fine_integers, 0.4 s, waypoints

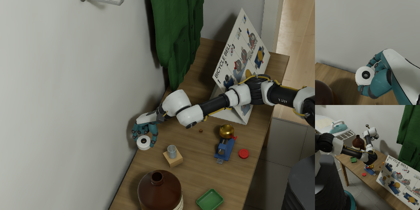R 520 -507 221, 34 30 -89, 67 -75 0, 31, tips 15 15 124, 15 77 125, 6 45 62, -10 43 56, -22 42 51. Base. Camera 734 479 1727, -17 -59 -79, -92 39 -9
52049,-50746,22149,-27157,-10386,-6468,3111,1458,1474,12433,1513,7677,12518,619,4494,6231,-1044,4331,5565,-2205,4220,5087,0,0,0

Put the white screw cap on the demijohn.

55513,-45068,26185,-22400,-16892,-5446,1582,1609,3794,12019,1749,5429,12045,619,4495,6222,-1018,4274,5555,-2152,4179,5096,-8,-12,4
